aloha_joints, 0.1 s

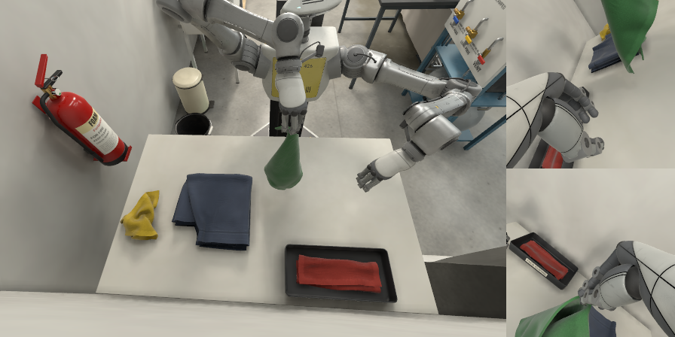R joints 146 59 -105 119 96 -63 82, 562 -42 389, 14 1 -99, 98 12 14, 0, tips 18 46 135, 26 52 135, 9 55 137, -11 51 132. L joints 68 74 -41 113 106 -65 -7, 617 225 193, 5 -10 -99, -47 88 -11, 32, tips 15 -27 134, 25 -75 135, 7 -75 135, -12 -75 131. Torso joints 550. Base. Camera 991 -107 919, -48 -7 -87, -6 100 -4
[1.182, 1.291, -0.716, 1.966, 1.845, -1.141, -0.114, 0.31, 0.015, -0.027, 0.134, 0.025, -0.075, 0.135, 0.007, -0.075, 0.135, -0.012, -0.075, 0.131, 2.551, 1.033, -1.825, 2.071, 1.678, -1.098, 1.426, 0.00, 0.018, 0.046, 0.135, 0.026, 0.052, 0.135, 0.009, 0.055, 0.137, -0.011, 0.051, 0.132, 0.550, 0.000, 0.000, 0.000]

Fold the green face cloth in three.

[1.182, 1.291, -0.716, 1.966, 1.845, -1.141, -0.114, 0.31, 0.015, -0.027, 0.134, 0.025, -0.075, 0.135, 0.006, -0.075, 0.135, -0.012, -0.075, 0.131, 2.551, 1.032, -1.825, 2.071, 1.678, -1.098, 1.426, 0.00, 0.022, 0.078, 0.120, 0.020, 0.035, 0.127, 0.006, 0.043, 0.131, -0.011, 0.052, 0.131, 0.550, 0.000, 0.000, 0.000]
